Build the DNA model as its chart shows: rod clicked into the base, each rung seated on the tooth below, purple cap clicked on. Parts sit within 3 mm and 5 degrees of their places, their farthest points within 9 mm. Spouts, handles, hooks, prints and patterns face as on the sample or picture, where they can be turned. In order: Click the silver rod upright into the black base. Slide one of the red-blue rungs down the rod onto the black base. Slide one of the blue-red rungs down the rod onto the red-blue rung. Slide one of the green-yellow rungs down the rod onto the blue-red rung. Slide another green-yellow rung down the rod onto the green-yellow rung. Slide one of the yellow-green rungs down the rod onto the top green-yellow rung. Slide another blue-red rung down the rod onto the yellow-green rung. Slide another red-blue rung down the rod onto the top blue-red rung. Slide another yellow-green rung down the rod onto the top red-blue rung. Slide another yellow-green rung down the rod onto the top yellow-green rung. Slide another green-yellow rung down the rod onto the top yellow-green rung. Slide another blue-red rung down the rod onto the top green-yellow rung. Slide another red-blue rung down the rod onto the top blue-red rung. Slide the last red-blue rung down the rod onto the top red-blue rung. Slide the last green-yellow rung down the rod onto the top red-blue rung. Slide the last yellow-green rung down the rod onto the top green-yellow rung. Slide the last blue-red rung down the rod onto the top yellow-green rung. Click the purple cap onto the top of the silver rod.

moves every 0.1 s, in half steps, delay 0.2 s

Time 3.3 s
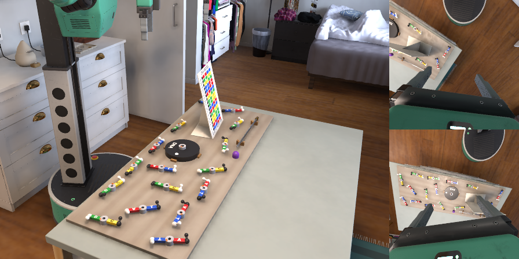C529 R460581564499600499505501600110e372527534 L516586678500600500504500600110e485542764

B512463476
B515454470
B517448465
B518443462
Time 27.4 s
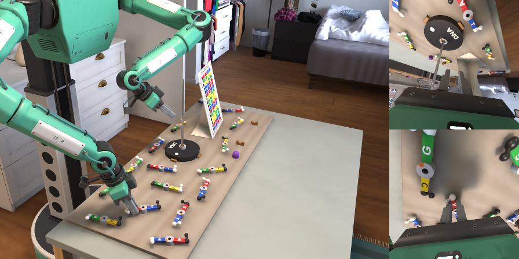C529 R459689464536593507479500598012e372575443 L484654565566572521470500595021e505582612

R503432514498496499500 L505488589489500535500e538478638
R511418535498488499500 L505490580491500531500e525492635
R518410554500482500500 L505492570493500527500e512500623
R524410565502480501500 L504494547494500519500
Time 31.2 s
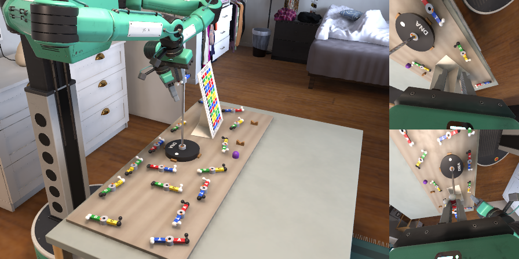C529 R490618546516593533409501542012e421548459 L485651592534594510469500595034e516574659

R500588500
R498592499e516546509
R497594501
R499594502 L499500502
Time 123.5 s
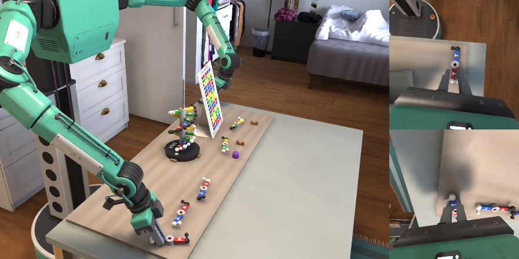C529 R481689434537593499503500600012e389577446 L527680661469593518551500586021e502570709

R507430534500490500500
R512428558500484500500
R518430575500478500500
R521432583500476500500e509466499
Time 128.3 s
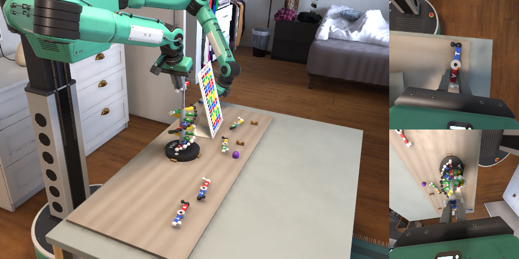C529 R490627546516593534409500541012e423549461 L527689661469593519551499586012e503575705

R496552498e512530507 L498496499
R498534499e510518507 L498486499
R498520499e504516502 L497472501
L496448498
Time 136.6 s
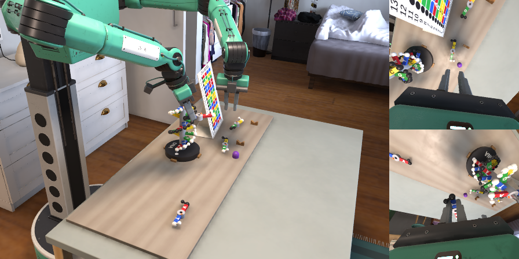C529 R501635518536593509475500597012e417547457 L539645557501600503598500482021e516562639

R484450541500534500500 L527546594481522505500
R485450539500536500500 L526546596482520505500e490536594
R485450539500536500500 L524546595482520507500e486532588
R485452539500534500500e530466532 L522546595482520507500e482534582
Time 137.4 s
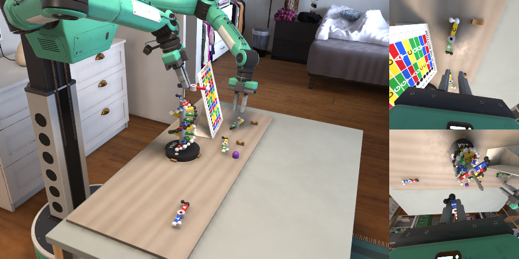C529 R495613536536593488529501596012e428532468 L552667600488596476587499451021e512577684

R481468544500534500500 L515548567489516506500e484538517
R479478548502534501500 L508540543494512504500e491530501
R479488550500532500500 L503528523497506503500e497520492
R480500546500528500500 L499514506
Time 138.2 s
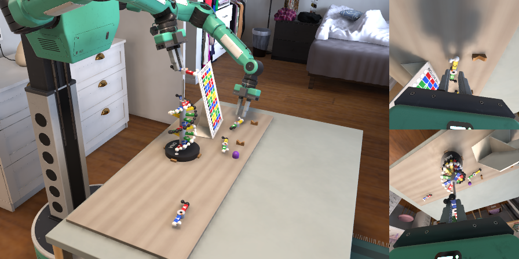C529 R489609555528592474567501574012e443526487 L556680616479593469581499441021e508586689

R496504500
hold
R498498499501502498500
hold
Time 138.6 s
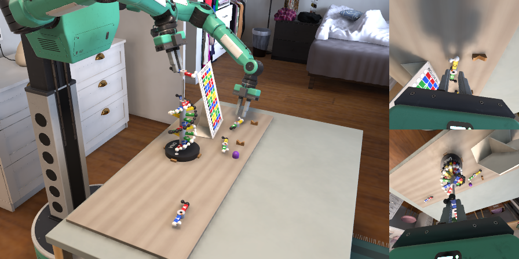C529 R488610556527593474567501574012e444527488 L556680616479593470581499441021e508586689

R496498498500500500500
hold
hold
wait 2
L496496498
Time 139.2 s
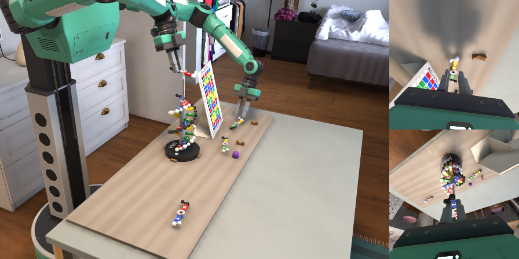C529 R488610555527593474568501573012e443527488 L556680616479593470581499441021e508586689

R495500496 L495496496
hold
hold
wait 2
R497504501
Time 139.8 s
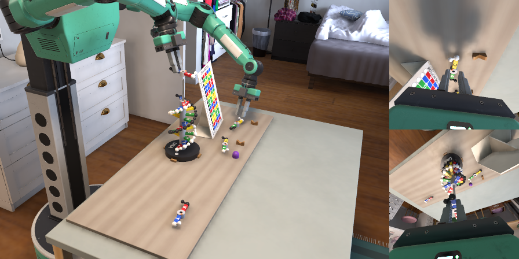C529 R488610555528593474568501573012e443527487 L556680615479593470581499441021e508586689

R497512501
R496520498
R496526498
R496530498
R498536499500500500500
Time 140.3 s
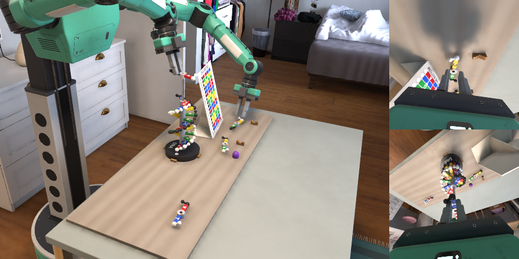C529 R488614555527593474568501573012e445529488 L556680615479593470581499441021e508586689

R496552498e515532506
R496566498e518538510
R496564498e516538509
R496552498
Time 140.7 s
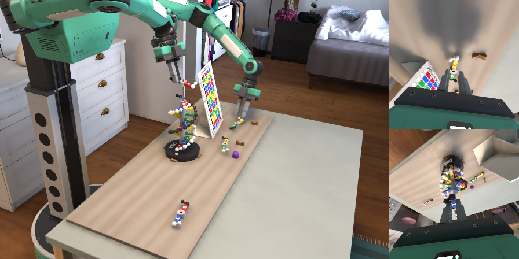C529 R488623555527593474568501573012e447536489 L556680615479593470581499441021e508586689

R496534498
R496520498
hold
R496502498500500500510
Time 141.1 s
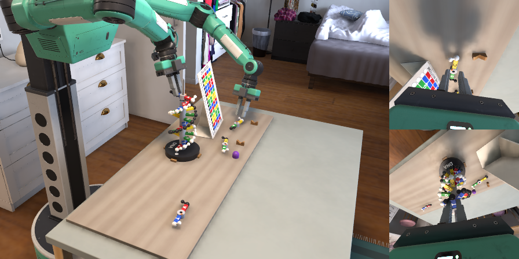C529 R488633555527593474568501573012e449540490 L556680615479593470581499441021e508586689

hold
hold
hold
hold
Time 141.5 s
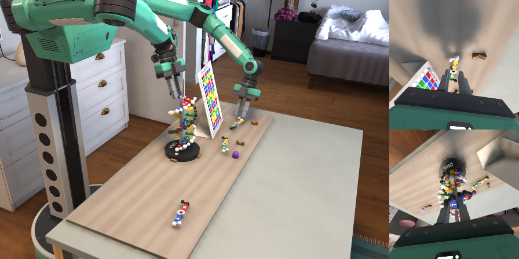C529 R488634555527593474568501573022e449541490 L556680615479593470581499441021e508586689

hold
R497496501
R497486501
R496472500
R494448499502502501500
R494426499503504503500e483458493
R493412501508512508500e479452489
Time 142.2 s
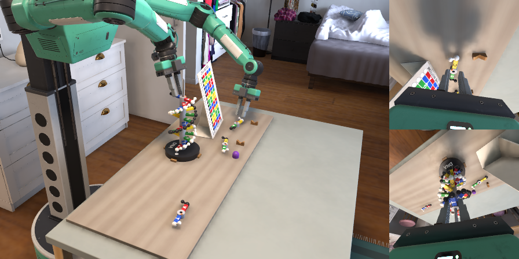C529 R488631555527593474568501573022e449540490 L556680615479593470581499441021e508586689

R497410503512520512513
R512426503516524513500
R531444505518524514500
R552464505520526515500
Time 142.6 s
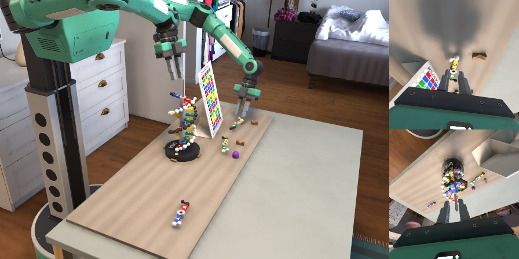C529 R487615556520595477574501567032e444531487 L556680615479593469581499441021e508586689

R570476509522528514500
R583486510523530512500
R587494509523528512500e528534527
R587502509524528510500
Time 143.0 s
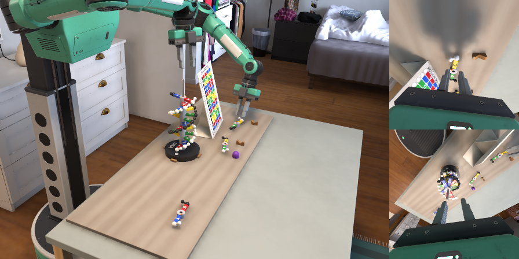C529 R500605557505599490587501550035e446535488 L556680615479593470581499441021e508586689

R583510510525528508500
R573522508525530507500
R564534508526530505500
R551546507525528502500
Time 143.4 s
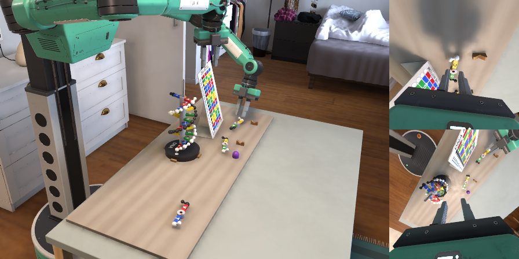C529 R519607560496600508595501531035e452544494 L556680615479593469581499441021e508586689

R542556509525528502500
R529566508525528502500e506564502
R521576507526530500500e497570492
R513586506527530498500e489576484
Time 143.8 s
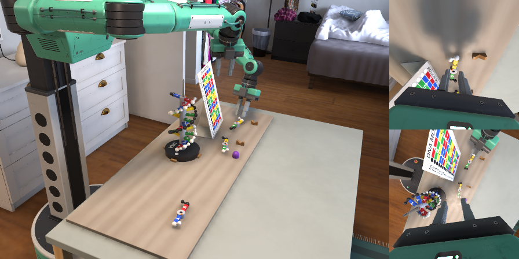C529 R530618562496596527600501510035e454557495 L556680615479593470581499441021e508586689

R505592504528528497500e485580480
R500596504528528497500
R500598504527528494500
R502596505527530494500
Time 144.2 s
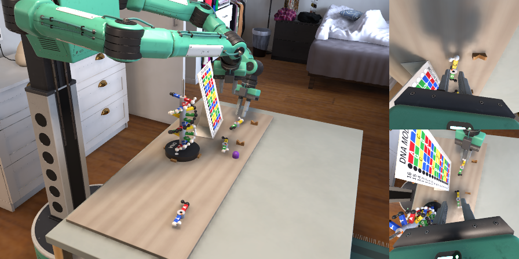C529 R533634563503590543600501491035e452568492 L556680615479593469581499441021e508585689

R503598503525530491500
R504600502525528491500e466588498
R504600502524528491500
R502592501519524491500
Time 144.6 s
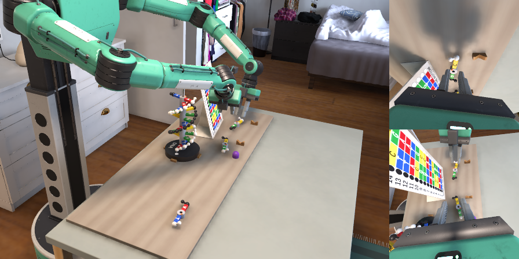C529 R534658564519579559595500468035e444591488 L556680615479593470581499441021e508586690

R500582500517518492500
R500558500511512494500
R497534501
R497512501501502498500
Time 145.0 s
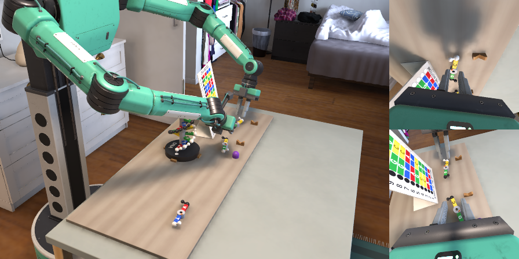C529 R535677564533568565589501454035e437607491 L556680615479593470581499441021e508586690

hold
R498498499
hold
hold
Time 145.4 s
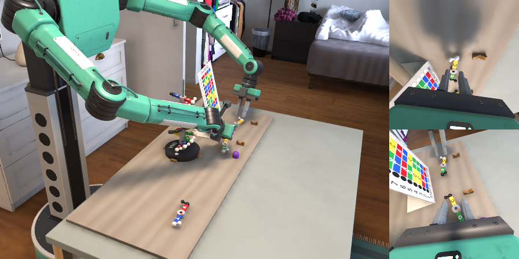C529 R535680565535567565588501453035e437609492 L556680615479593469581499441021e508586689

hold
R496508498
R496518498
R498530499
R498534499
R498530499
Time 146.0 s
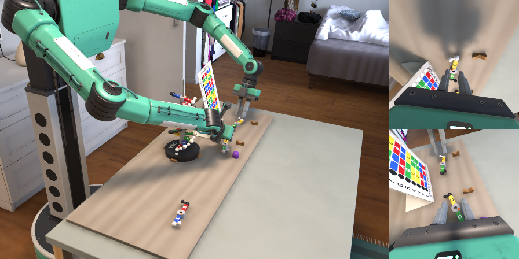C529 R535683565534567565588501453035e437611494 L556680615479593470581499441021e508586689

R497518501
R498506499
hold
hold
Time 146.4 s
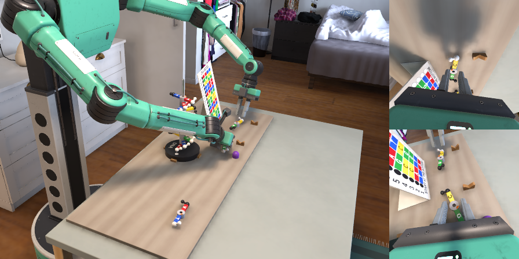C529 R535689565534567565588501453035e436614497 L556680615479593470581499441021e508586689

R496496500501502498466
hold
R496498498500500500500
hold
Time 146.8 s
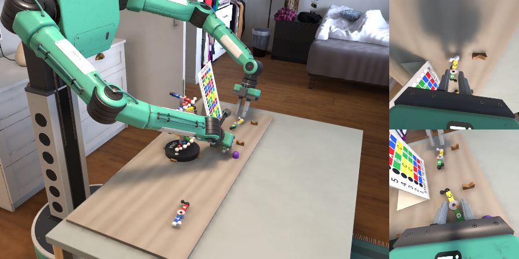C529 R535689565535567565588500452023e436615497 L556680615479593470581499441021e508586689

hold
hold
R498496499
R498488499e507488499
R496474498
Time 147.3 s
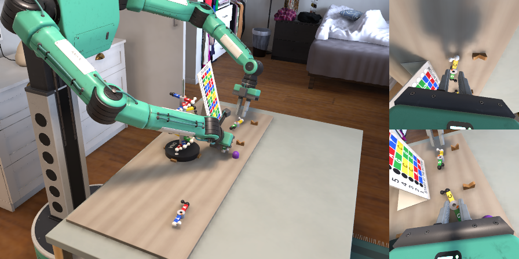C529 R535689565535567565588500452023e436615497 L556680615479593469581499441021e508586689

R494450498498496499500
R491430501500492500500
R483414499500480500500
R475408498500470500500
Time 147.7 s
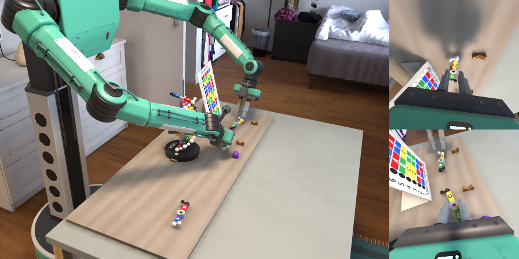C529 R535684565535567565588500453023e437611493 L556680615479593470581499441021e508586689

R471408496500464500500
R469418495500462500500e514462488
R468426497502462501500e515466496
R469428495502462501500e517468501
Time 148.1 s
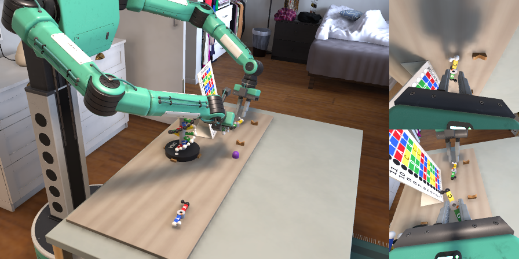C529 R530664564520568571596500473023e438600486 L556680615479593470581499441021e508586689

R469430495500462500500e518470503
R470432494500462500500e519468506
R468432493500462500500e522468510
R468432493500462500500e521466511
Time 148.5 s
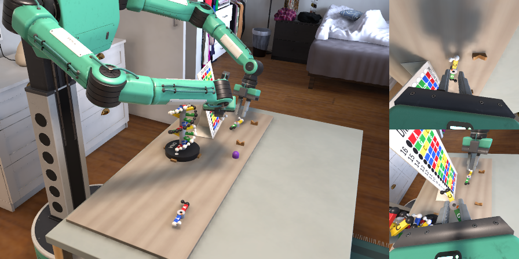C529 R525651563502568574600500497023e440595485 L556680615479593470581499441021e508586689

R468432493500462500500e522466514
R468432493500462500500e525468517
R468432493500462500500e525464517
R469432491500462500500
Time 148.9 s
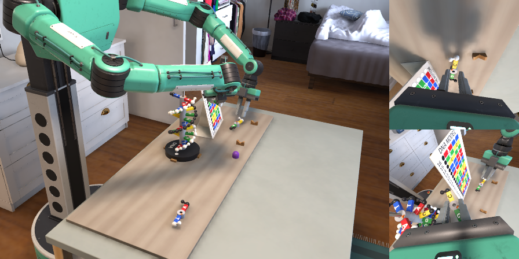C529 R519637562482568571597500525023e444587486 L556680615479593470581499441021e508586689

R470432489500462500500
R467434490499462502500
R465436489499462502500
R464440487502462501500
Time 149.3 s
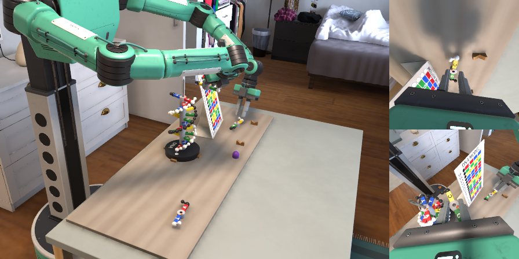C529 R513623560463568564587500550023e448580488 L556680615479593470581499441021e508586690

R461446485502462501500
R457454484500462500500e512470512
R449468482500462500500e504474502
R443480480500464500500e499474493
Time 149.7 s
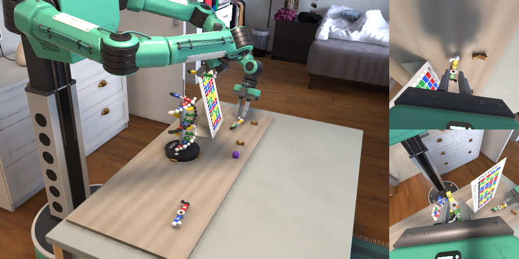C529 R505609557445567550567500574023e451572490 L556680615479593470581499441021e508586690

R441496479500468500500e495474487
R447506482500472500500e498472490
R462514488499482502500e496484494
R479514493500490500500e502488501
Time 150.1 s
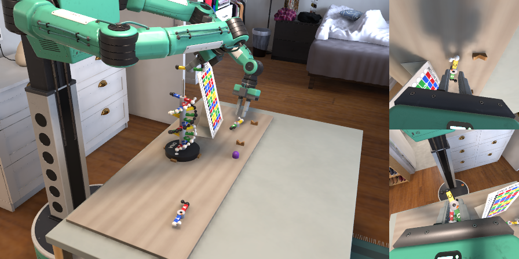C529 R496606554435567536549500587023e450567488 L556680615479593470581499441021e508586690

R491510496
hold
hold
hold
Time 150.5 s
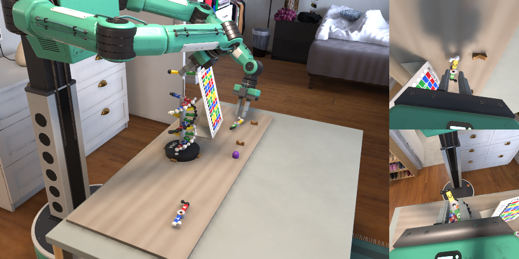C529 R491609552432567529540500592023e449564486 L556680615479593469581499441021e508586690

hold
R496504500501500503500 L498508499
R496510500502500505500 L498520499
R496518498503500503500 L496530498
R496522498 L497534497
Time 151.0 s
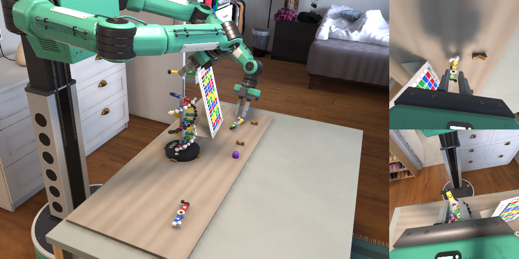C529 R491610552431566530540501592023e449565487 L556681615479593470581499441021e508587689

R496524498 L497530497
R496528498 L496518498
R496542498 L497506501
R496554500 L498500499501500498479
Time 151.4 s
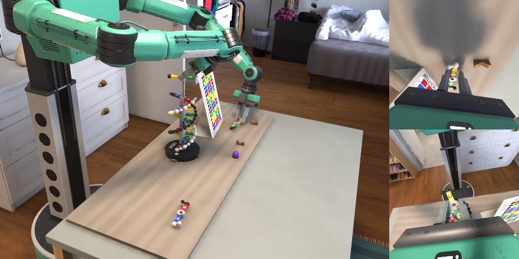C529 R491614552430565531540500592023e449568487 L556688615479593470581499441021e508591686

R496556498
R496548498 L496496498500500500500
R496532498
R496518498e503506508
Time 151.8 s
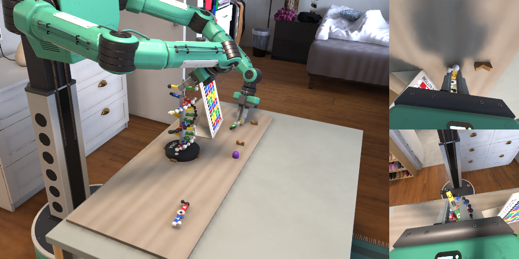C529 R491626552430565531540500592023e449575489 L556689615479593470581499441011e507591686

R498508499e505500509 L496492498
R498502499500500500511 L498482499
L498468499
R496500500 L496456498e506474507
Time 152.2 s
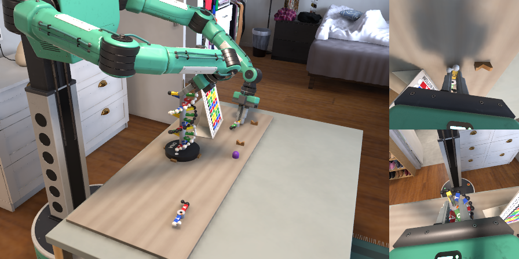C529 R491629552430565531540500592023e449575489 L556688615479593470581499441011e507590687

L490446493500502500500
R496494498 L483436484500504500500
R496486498 L472432475500506500500
R497474497 L466428468500506500500
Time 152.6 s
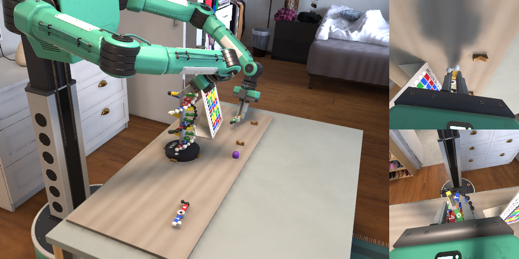C529 R491630552430565531540500592034e449575489 L555679614479593470580499441011e508584690

R499460497 L462430462500508500500
R504448495 L460432461500508500500e509470495
R522450490 L458432460499508502500e511468490
R539464480500500500487 L458434460499510502500
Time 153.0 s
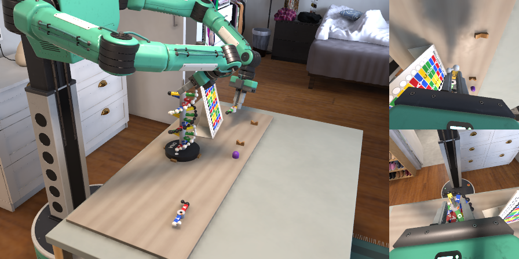C529 R491624552430565531540500592034e449572488 L548664607478593471577499437011e509577692

R545486471497504497500 L459436458500510500500
R542504464496510494500 L457436458500510500500
R528518455494518489500e494494489 L457436458500508500500
R518530449490524483500 L455434457500508500500
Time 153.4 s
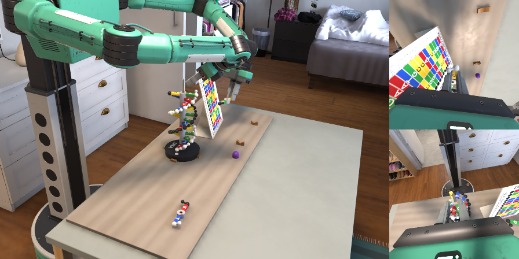C529 R498618548431566531541500591021e452569492 L541653600476593472574499432011e510573692

R508536447487528479500 L455436457500510500500
R501540448487530479500 L455436457500510500500
R499538447485530480500 L457438458500510500500e512476468
R499540447484530482500 L457436458500510500500e512472466
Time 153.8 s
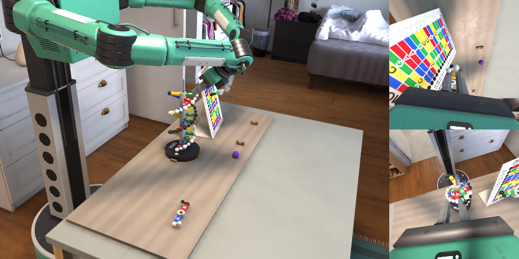C529 R503625537446576537558501582021e445569482 L531638590474593474568499427011e512567688

R496538448484528482500 L457438458499508502500e512470466
R494540449484528482500e458502456 L455440459499508502500e513480464
R496534448481530483500 L456438455500510500500e512480462
R494536447480530485500 L454440456500510500500e510474456
